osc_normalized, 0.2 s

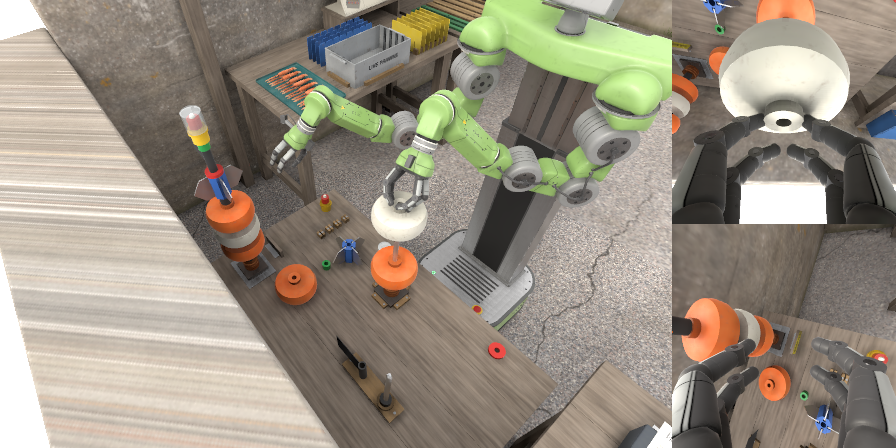R 619 -492 386, 50 -27 -83, -86 -32 -41, 62, tips 18 -39 146, 18 39 146, -18 39 147, -18 -39 147. L 533 -51 484, 57 11 -81, -17 99 1, 36, tips 19 25 146, 18 -27 146, -18 -11 142, -18 11 143. Base. Camera 1052 405 1235, -36 -52 -77, -78 62 -6

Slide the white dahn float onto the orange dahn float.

[0.000, 0.000, 0.000, 0.000, 0.000, 0.000, 0.02, 0.000, 0.000, 0.000, 0.000, 0.000, 0.000, 0.000, 0.000, 0.000, 0.000, 0.000, 0.000, -0.001, 0.003, -0.001, 0.000, 0.000, 0.000, 0.67, 0.000, 0.000, 0.000, 0.000, 0.000, 0.000, 0.000, 0.000, 0.000, 0.000, 0.000, 0.000, 0.000, 0.000, 0.000]
